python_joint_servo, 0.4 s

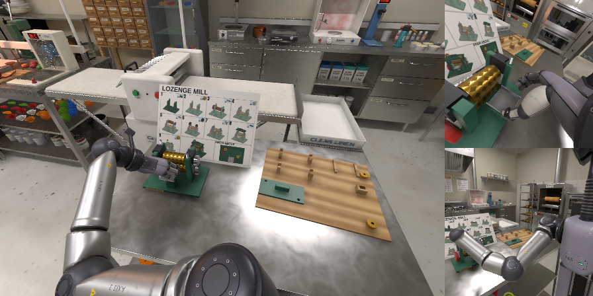R joints 64 -8 -115 89 73 -94 108, 346 -502 112, 0 -46 -89, -100 -2 1, 52, tips 13 6 105, 20 71 105, 5 71 106, -8 34 55. Torso joints 720. Base. Head -78 40. Camera 69 -85 602, 16 -75 -64, -98 -21 0
arm.servo_j([1.125, -0.132, -2.000, 1.556, 1.283, -1.633, 1.885])
arm.gripper.move(0.052)
arm.move_thumb(0.013, 0.006, 0.105)
arm.move_index(0.020, 0.071, 0.105)
arm.move_middle(0.005, 0.071, 0.106)
arm.move_ring(-0.008, 0.034, 0.055)
torso.move(0.720)
base.move(0.000, 0.000, 0.000)
head.move(-1.360, 0.699)

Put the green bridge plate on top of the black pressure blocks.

arm.servo_j([1.214, -0.148, -1.945, 1.839, 1.351, -1.549, 1.334])
arm.gripper.move(0.038)
arm.move_thumb(0.013, 0.013, 0.105)
arm.move_index(0.020, 0.063, 0.105)
arm.move_middle(0.005, 0.064, 0.106)
